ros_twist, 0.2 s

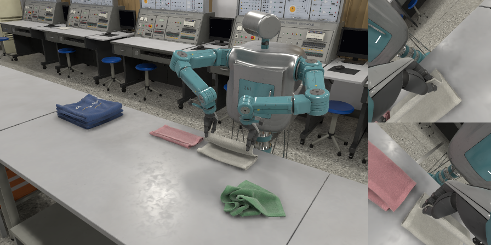R 431 -105 881, 33 0 -94, -94 1 -33, 0, tips 14 38 125, 22 47 125, 4 47 126. L 432 122 881, 33 0 -94, 94 -1 33, 0, tips 15 -39 125, 22 -51 126, 4 -49 125. Base. Camera 1612 643 1598, -72 -55 -42, -60 80 0

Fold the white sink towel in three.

right_twist: {linear: {x: 0.026, y: 0.006, z: -0.024}, angular: {x: 0.00, y: 0.33, z: 0.00}}
right_gripper: {position: 0.000}
right_thumb: {thumb_x: 0.000, thumb_y: 0.000, thumb_z: 0.000}
right_index: {index_x: 0.000, index_y: 0.000, index_z: 0.000}
right_middle: {middle_x: 0.000, middle_y: 0.000, middle_z: 0.000}
left_twist: {linear: {x: 0.028, y: -0.004, z: -0.029}, angular: {x: -0.01, y: 0.33, z: 0.00}}
left_gripper: {position: 0.000}
left_thumb: {thumb_x: 0.000, thumb_y: 0.000, thumb_z: 0.000}
left_index: {index_x: 0.000, index_y: 0.000, index_z: 0.000}
left_middle: {middle_x: 0.000, middle_y: 0.000, middle_z: 0.000}
cmd_vel: {linear: {x: 0.000, y: 0.000}, angular: {z: 0.00}}
